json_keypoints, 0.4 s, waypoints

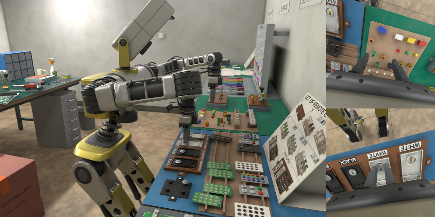R 278 80 836, 0 0 -100, -6 100 0, 21. L 341 385 944, 0 0 -100, -8 100 0, 63. Base. Camera 518 -908 1300, -32 90 -30, 94 33 -1
{"right": {"points": [278.8, 79.7, 956.0, 279.6, 59.7, 836.0, 277.0, 100.3, 836.1]}, "left": {"points": [340.6, 385.5, 1064.4, 337.3, 426.8, 944.3, 344.3, 343.8, 944.4]}, "base": [0.0, 0.0, 0.000]}

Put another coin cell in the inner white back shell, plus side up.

{"right": {"points": [279.5, 78.9, 951.6, 280.3, 59.5, 831.5, 277.7, 98.8, 831.6]}, "left": {"points": [340.7, 385.3, 1064.4, 337.4, 426.9, 944.4, 344.3, 343.9, 944.4]}, "base": [0.1, 0.0, -0.001]}
